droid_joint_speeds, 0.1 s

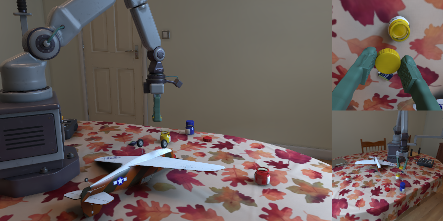R joints -13 49 108 0 23 -148, 400 92 858, 0 0 -100, -33 -94 0, 30. Camera 42 -768 1115, 40 88 -25, 91 -42 0

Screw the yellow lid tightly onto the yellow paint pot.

[0.16, 0.04, -0.12, -0.09, 0.12, -1.04, 0.79]
